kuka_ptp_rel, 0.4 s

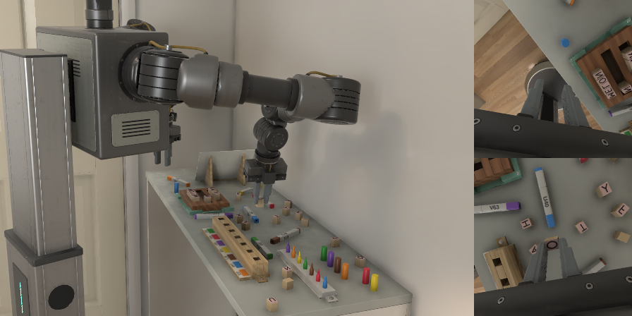R joints 82 32 -101 116 -63 -16 -78, 455 -138 85, 10 25 -96, 93 -38 0, 19. L joints 100 34 -120 137 -67 -12 30, 361 241 122, 0 0 -100, 37 -93 0, 29. Torso joints 826. Base. Camera -524 -1244 597, 60 75 -26, 78 -62 3

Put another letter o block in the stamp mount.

R: PTP_REL {A1 -0.16, A2 -17.41, A3 0.96, A4 -10.56, A5 -1.88, A6 0.66, A7 5.87}
R: GRIP(7.8)
